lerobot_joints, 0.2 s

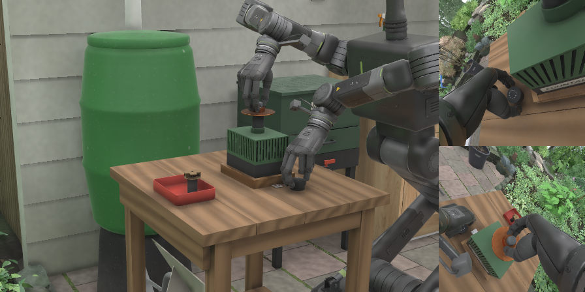R joints 127 25 -104 100 85 -60 56, 532 -2 199, 0 1 -100, 91 42 0, 27, tips 15 26 124, 24 66 125, 6 68 125, -10 42 56, -22 42 50. L joints 114 34 -118 120 54 -76 110, 493 130 26, 0 0 -100, -97 -26 0, 53, tips 15 -13 124, 24 -81 125, 6 -81 125, -10 -40 66, -22 -39 60. Torso joints 184. Base. Camera 1424 1340 519, -48 -84 -26, -87 50 1
{"right_j1.pos": 127.3, "right_j2.pos": 24.5, "right_j3.pos": -103.8, "right_j4.pos": 100.2, "right_j5.pos": 85.0, "right_j6.pos": -60.4, "right_j7.pos": 55.9, "right_grip.pos": 28, "right_thumb_x.pos": 15.3, "right_thumb_y.pos": 25.6, "right_thumb_z.pos": 124.0, "right_index_x.pos": 24.1, "right_index_y.pos": 66.4, "right_index_z.pos": 125.2, "right_middle_x.pos": 6.4, "right_middle_y.pos": 67.9, "right_middle_z.pos": 125.1, "right_ring_x.pos": -9.9, "right_ring_y.pos": 42.4, "right_ring_z.pos": 56.0, "right_little_x.pos": -21.9, "right_little_y.pos": 41.9, "right_little_z.pos": 50.5, "left_j1.pos": 114.2, "left_j2.pos": 33.9, "left_j3.pos": -118.0, "left_j4.pos": 119.9, "left_j5.pos": 53.7, "left_j6.pos": -76.2, "left_j7.pos": 110.2, "left_grip.pos": 56, "left_thumb_x.pos": 14.8, "left_thumb_y.pos": -12.6, "left_thumb_z.pos": 124.3, "left_index_x.pos": 23.5, "left_index_y.pos": -81.1, "left_index_z.pos": 125.4, "left_middle_x.pos": 6.3, "left_middle_y.pos": -81.0, "left_middle_z.pos": 125.1, "left_ring_x.pos": -9.7, "left_ring_y.pos": -40.4, "left_ring_z.pos": 66.2, "left_little_x.pos": -21.5, "left_little_y.pos": -39.0, "left_little_z.pos": 60.0, "t1.pos": 184.5, "forward.pos": 0.0, "left.pos": 0.0, "turn_left.pos": 0.0}

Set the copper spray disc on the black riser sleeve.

{"right_j1.pos": 127.3, "right_j2.pos": 24.5, "right_j3.pos": -103.8, "right_j4.pos": 100.3, "right_j5.pos": 84.9, "right_j6.pos": -60.4, "right_j7.pos": 56.0, "right_grip.pos": 14, "right_thumb_x.pos": 15.4, "right_thumb_y.pos": 24.6, "right_thumb_z.pos": 124.0, "right_index_x.pos": 24.1, "right_index_y.pos": 65.4, "right_index_z.pos": 125.2, "right_middle_x.pos": 6.4, "right_middle_y.pos": 66.9, "right_middle_z.pos": 125.1, "right_ring_x.pos": -10.0, "right_ring_y.pos": 42.6, "right_ring_z.pos": 55.8, "right_little_x.pos": -21.5, "right_little_y.pos": 41.9, "right_little_z.pos": 50.4, "left_j1.pos": 114.2, "left_j2.pos": 33.9, "left_j3.pos": -118.0, "left_j4.pos": 119.9, "left_j5.pos": 53.7, "left_j6.pos": -76.2, "left_j7.pos": 110.2, "left_grip.pos": 45, "left_thumb_x.pos": 14.8, "left_thumb_y.pos": -17.6, "left_thumb_z.pos": 124.3, "left_index_x.pos": 23.5, "left_index_y.pos": -76.1, "left_index_z.pos": 125.5, "left_middle_x.pos": 6.3, "left_middle_y.pos": -76.0, "left_middle_z.pos": 125.1, "left_ring_x.pos": -9.8, "left_ring_y.pos": -40.4, "left_ring_z.pos": 66.5, "left_little_x.pos": -21.3, "left_little_y.pos": -39.0, "left_little_z.pos": 60.1, "t1.pos": 184.5, "forward.pos": -0.1, "left.pos": 0.0, "turn_left.pos": 0.0}
